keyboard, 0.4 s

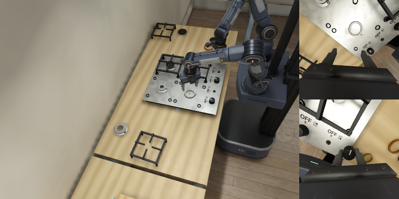R 335 1259 1270, -1 100 0, -27 0 96, 36. L 106 1159 945, -1 100 0, 95 0 30, 74. Base. Camera 2180, -9 80 60, 99 12 0

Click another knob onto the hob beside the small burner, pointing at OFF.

R> d1 f9 s70 e9 x16 L> d20 s14 q6
